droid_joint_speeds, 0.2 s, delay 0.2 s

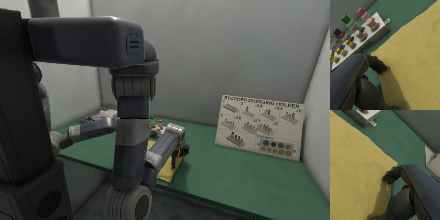R joints -23 -24 34 117 18 -59 -8, 358 -274 17, 0 0 -100, 100 -1 0, 80, tips 15 -1 124, 24 94 126, 6 94 125, -10 40 66, -22 39 60. L joints -41 8 -18 95 -29 -83 57, 360 -62 17, -1 1 -100, -100 1 1, 79, tips 15 0 124, 23 -94 125, 6 -94 125, -10 -40 66, -21 -39 59. Torso joints 599. Base. Camera -318 -430 541, 89 29 -36, 32 -95 3

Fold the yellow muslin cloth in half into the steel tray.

[0.00, 0.00, 0.01, -0.01, 0.01, 0.00, -0.01, 0.19, 0.000, 0.010, 0.000, 0.000, -0.008, 0.000, 0.000, -0.010, 0.002, 0.000, 0.000, 0.000, 0.000, 0.000, 0.000, 0.00, 0.00, 0.00, 0.00, 0.00, 0.00, 0.00, 0.20, 0.000, -0.015, 0.000, 0.000, 0.013, 0.000, 0.000, 0.013, -0.001, 0.000, 0.000, 0.000, 0.000, 0.000, 0.000, -0.001, 0.000, 0.000, 0.00]
